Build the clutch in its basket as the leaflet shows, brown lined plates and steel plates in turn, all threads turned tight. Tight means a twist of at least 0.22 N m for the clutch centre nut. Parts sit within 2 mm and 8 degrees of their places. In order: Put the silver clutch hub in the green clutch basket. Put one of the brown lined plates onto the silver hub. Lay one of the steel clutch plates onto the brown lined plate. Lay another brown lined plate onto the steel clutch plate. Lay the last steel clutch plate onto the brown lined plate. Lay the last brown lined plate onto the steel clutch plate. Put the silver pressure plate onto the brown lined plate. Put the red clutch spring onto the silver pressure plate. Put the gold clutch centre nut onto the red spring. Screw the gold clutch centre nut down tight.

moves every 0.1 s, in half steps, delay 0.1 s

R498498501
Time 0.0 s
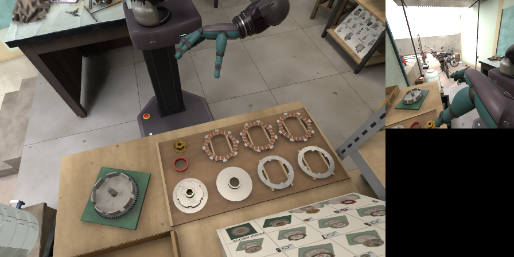C557 R497606368452564440412469536096t515488623i521606624m504606625r487607622l472604602e539598478

Rm500498500
Ri498500500m500481499r500489501l500498501
R496500501i496500500m500456485r500458494l502476507
Ri495500500m502444462r502436467l506446496
Ri496500500m502457456r503447447l507438468
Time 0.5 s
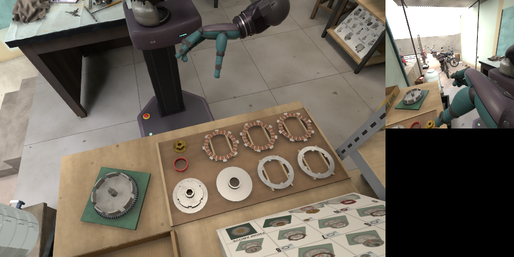C557 R497606368452564440412469536087t515488623i518605624m504574619r487580621l473591608e539598477

Rm502480467r502475452l504460454
hold
Rm500498493l501500485
Rt500501501i500498501m500500495r500500498l501500494
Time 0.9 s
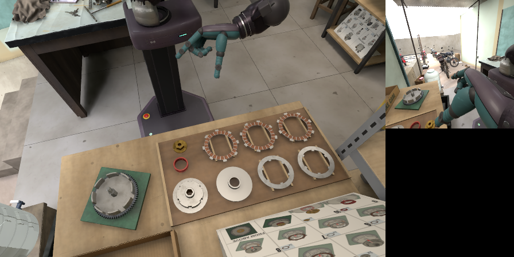C557 R497606368452564440412469536072t515488623i515605624m506543578r490540568l478539564e539598478

R493496490499492498500t500512501i500483501l501500496
R488490472501478496500i500484501
R482486453502466491500t500514501i500487500
R477482444504458491500i500489500
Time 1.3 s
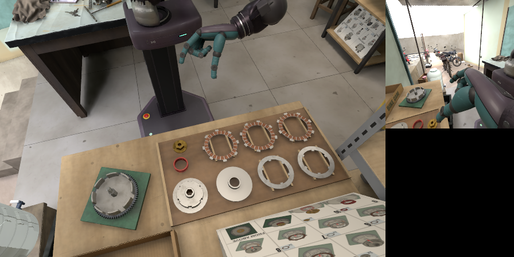C557 R496605365457565437410470530053t515498626i515590625m506543574r490540567l479539560e539597478

R476482438504454491500t500505498i500487500
R475482436504452491500t500509499i500488500
R477482434501452489500t500511500i500495500
R477482434501452489500t500512500i500498500
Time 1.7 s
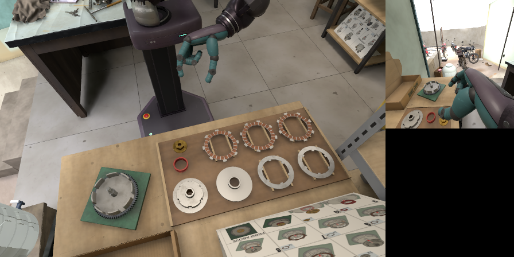C557 R494602354478569431403475505037t515508624i515577625m506543574r490540567l479539560e538588478

R475482434501452489500t501511499i501488498m500500499r500500498l500500499
R475482434502452491500t500503500i500499500m500500501r500500499l501500500
R474482433504452491500t500503500i500496500m500500501
R474484433503452489500t499499501i499506501m500500501r500500501l500500501
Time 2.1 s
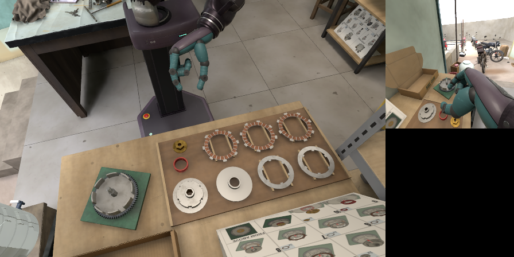C557 R491600343502571429405480477024t516518624i516571625m506543574r490540565l479539559e536571474

R474484431503452489500
R474484431501454489500
R474484431501454489500
R474484433503452489500
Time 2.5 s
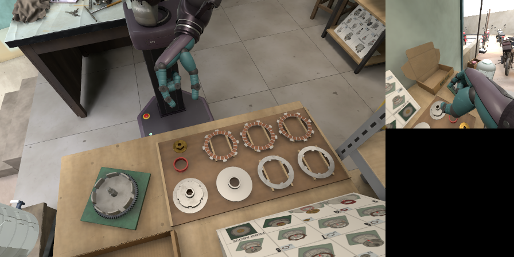C557 R488598331525571435413487452026t515518625i515575625m506543574r490540566l478539560e522543463

R478484440501456489500
R484480451500464492500
R487482462498472494500
R490486467501478496500
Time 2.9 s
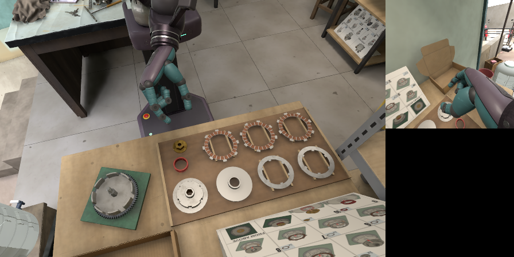C557 R486596321544571444427492433027t515518625i515575625m506543574r490540566l478539560e493520447

R489488470500480494500
R488490474501480496500
R489488476501482496500
R489490478501482496500
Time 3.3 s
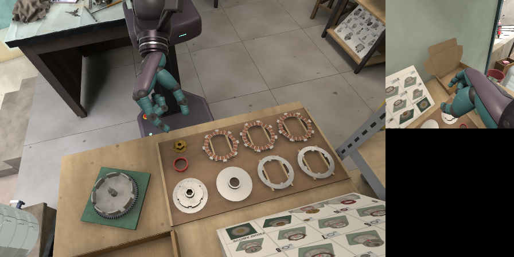C557 R485595316552570450435494424027t515518625i515575625m506543574r490540566l478539560e474514438

R494490479501484496500
R492494479501484496500
R491492478499484496500
R491492476501482496500
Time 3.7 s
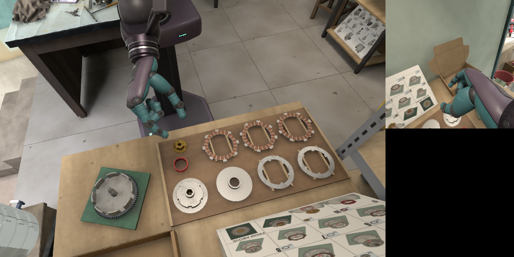C557 R484593312558569456443496418027t515518625i515575625m506543574r490540566l478539560e460513433

R492490471501482496500
R490490472501480496500
R490490472500480494500
R490490465500476494500
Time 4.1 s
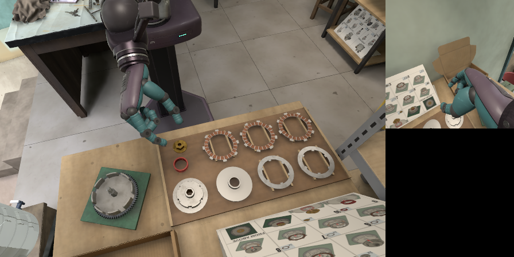C557 R483592308563568463452497412027t515518625i515575625m506543574r490540566l478539560e445516427

R487486454502470491500
R485486456502470493500
R485488471500480494500
R493492490
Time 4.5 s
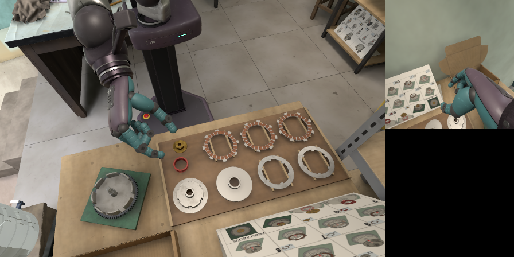C557 R481591301571566475466500406027t515518625i515575625m506543574r490540566l478539560e424525418

hold
hold
hold
hold
hold
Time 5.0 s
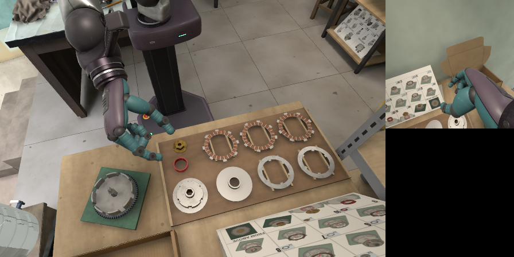C557 R480590300572565476468500405027t515518625i515575625m506543574r490540566l478539560e419528416

R501498504
hold
R499498504
R499498504
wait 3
R501504502e495508497
R501512502e495518497
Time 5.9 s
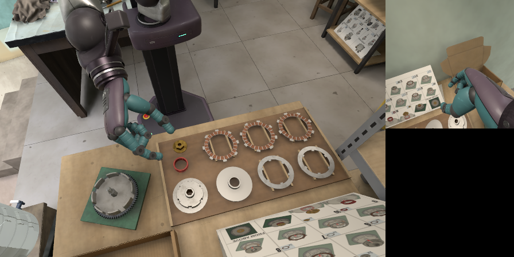C557 R481590300572565476468500405027t515518625i515575625m506543574r490540566l478539560e419528417

R499526502e496530499
R501536502e500540500
R501548502e499548498
R501558502e499554496
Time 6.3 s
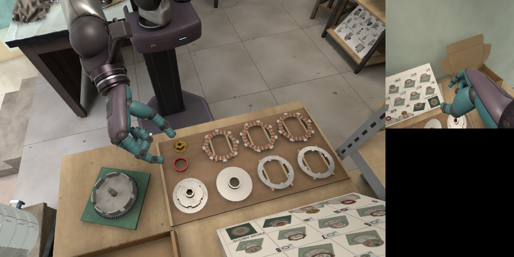C557 R480595300572565476468500405027t515518625i515575625m506543574r490540566l478539560e418532416

R499562502e499556496
R499560502e499556498
R501554502e500554500
R501550502e500554500
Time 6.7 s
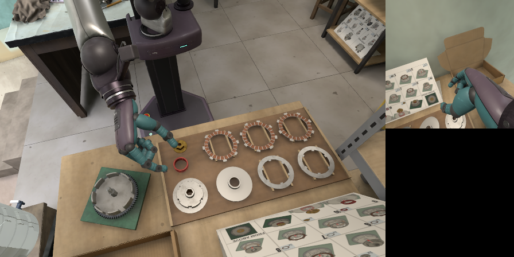C557 R480605300572565476468500405027t515518625i515575625m506543574r490540566l478539560e418542416

R501552502e500554500
R499552502e500554500
R499552502e500554500
R501552502e500554500
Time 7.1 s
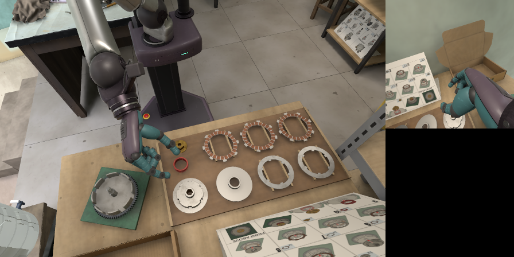C557 R481615300572565476468500405027t515518625i515575625m506543574r490540566l478539560e418551416

R501552502e500554500
R501550502e500554500
R499550502e500552500
R499548502e500550500
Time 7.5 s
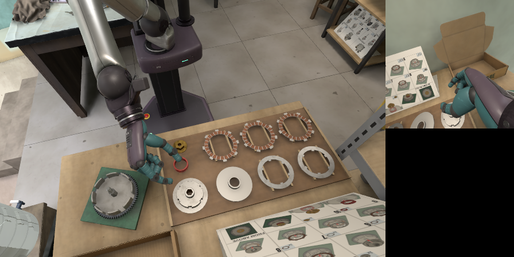C557 R481624300572565476468500405027t515518625i515575625m506543574r490540566l478539560e418560416

R499550502e500550500
R501550502e502552499
R501552502e502554499
R501552502e500554500
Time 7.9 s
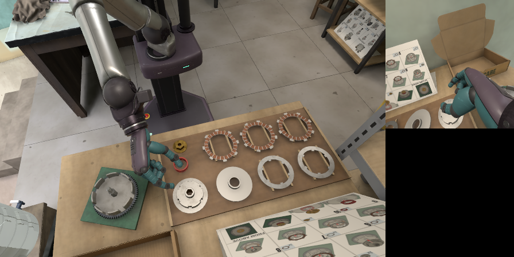C557 R480632300572565476468500405027t515518625i515575625m506543574r490540566l478539560e418569416

R501550502e500552500
R501548502e500552500
R501548502e500552500
R499546502e501552502
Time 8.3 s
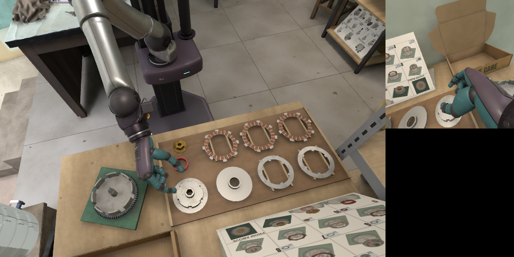C557 R481641300572565476468500405027t515518625i515575625m506543574r490540566l478539560e418578416

R499538502e501548504
R499526502e501536504
R501512502
hold
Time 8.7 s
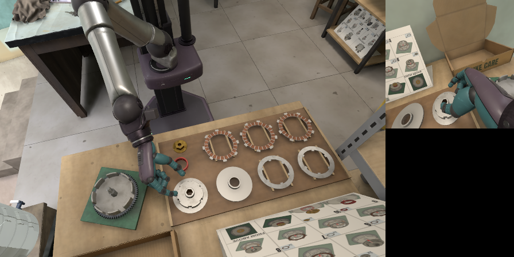C557 R480648300572565476468500405027t515518625i515575625m506543574r490540566l478539560e419586416

hold
R506514500
R512530499
R520548496
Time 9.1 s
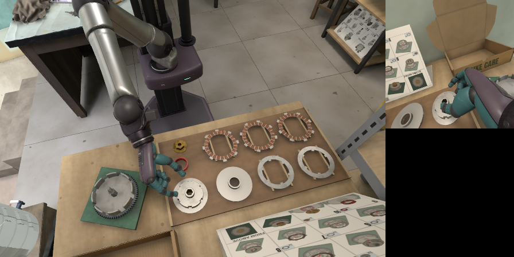C557 R481649300572565476468500405027t515518625i515575625m506543574r490540566l478539560e419587416

R524558495
R526558495
R524552495
R518540497
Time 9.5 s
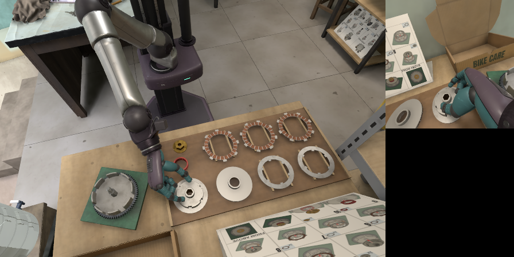C557 R485658299572565476468500405027t515518625i515575625m506543574r490540566l478539560e421589412

R512526499
R508514500
R502506501
hold
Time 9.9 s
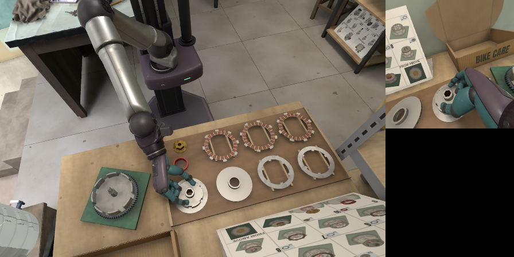C557 R487663298572565476468500405027t515518625i515575625m506543574r490540566l478539560e423590408

Rt500507500i500495500
hold
Ri500495500
Rt499506500i500495500
Rt499505500i500495500
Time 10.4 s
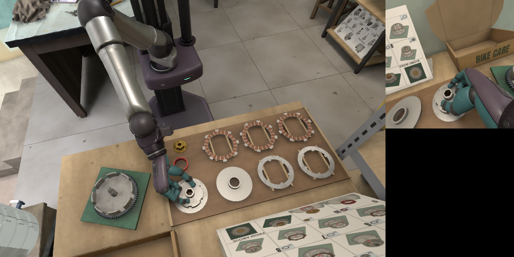C557 R487663298572565476468500405019t516524625i515571626m506543574r490540566l478539560e423590408

Rt499505500i500495500
Rt499506500i500495500
Rt499503499i500497499
Rt500509497i501492497m500500498r500501498l501500498
Rt500513496i501487496m500500497r500500497l501500497
Rt499508498i500492498m500500497
Rt499506498i500494499m500500497r500500497l501500497
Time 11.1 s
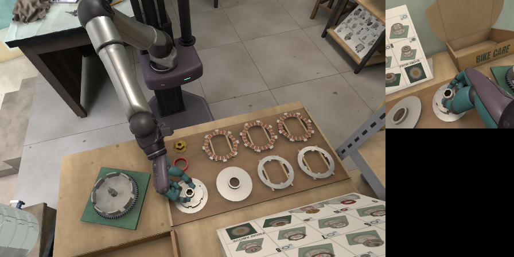C557 R487663298572565476468500405011t516529624i515566625m506543572r490540564l479539558e423590408

Rm500500497r500500497
Rm500500497l500500498
Rm500500497r500500497l500500498
Rm500500497l500501498
R499496502m500500497r500501498
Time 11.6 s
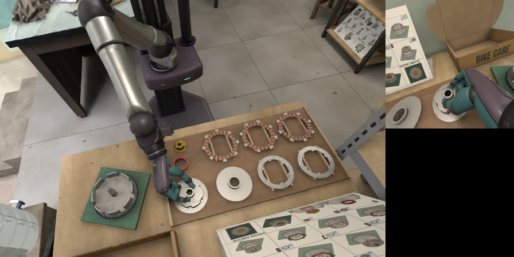C557 R487663298572565476468500405012t516528624i515566625m506543568r490540560l479539555e423590408

R499484502t500508498i501493498m500501498l500501499
R499466502t500507499i501494499m500501498r500501498l500501498
R500438500498502499500r500501499
R498416501498506499500t502508498i501492498r500501499
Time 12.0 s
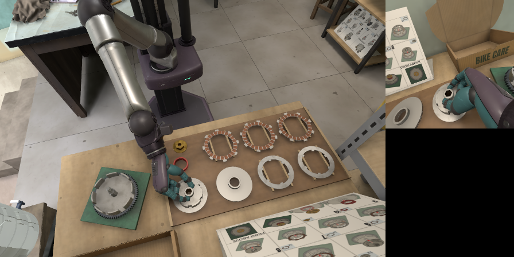C557 R487660298572565476468500405012t514528624i515567625m506544565r490541558l478541553e423589409

R485406504500514500500t502509498i501490498m500500499r500501499
R467410508500524500500t503510497i502489497l500501499
R437426512500534500500t503512497i502488497m500501499r499501498
R408444514500540500500t502513496i502487496
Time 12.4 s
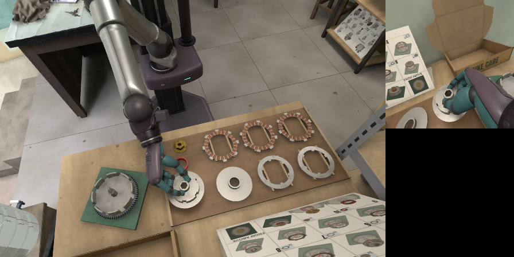C557 R484646299570565469460500409012t515529624i515566625m506544564r490542557l478541551e429582416

R386462517500544500500t502514496i502486496r500501499
R373476516500544500500m500500499
R372488517500546500500
R370494517500546500500
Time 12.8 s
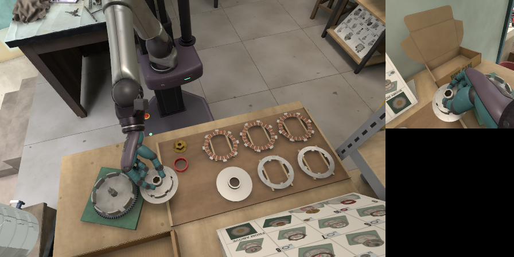C557 R465640300560565453438500422012t515529624i515566625m506545563r490543556l478542551e439574427

R370496517501546502500
R372498519501544502500
R386498515499536502500
R403500511498524501500
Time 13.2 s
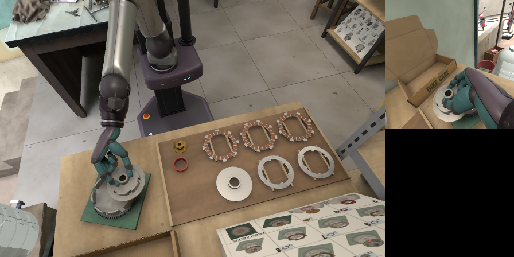C557 R442640302545565439420500440012t515529624i515566625m506545562r490543556l478542551e449572431

R429508508
R454516507500506500500
R478514504
hold
